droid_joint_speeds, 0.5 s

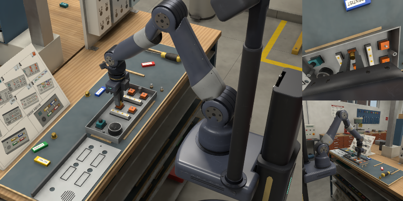R joints 3 40 91 0 49 -4, 502 -24 49, 0 0 -100, 0 -100 0, 17. Torso joints 542. Base. Camera -330 1219 1293, 37 -67 -64, -88 -47 -2

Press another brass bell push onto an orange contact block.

[0.00, -0.04, -0.01, 0.00, 0.05, 0.00, 0.71, 0.000, 0.000, 0.000, 0.000]
